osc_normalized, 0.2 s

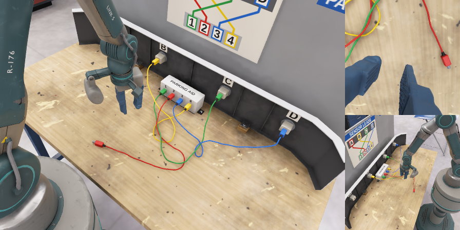R 439 80 948, 2 0 -100, -90 43 -2, 33. Base. Camera 27 -359 1594, 57 35 -75, 60 -80 9

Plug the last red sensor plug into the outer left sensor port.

[-0.267, 0.034, -0.111, -0.006, 0.005, 0.408, 0.27, 0.000, 0.000, 0.000]
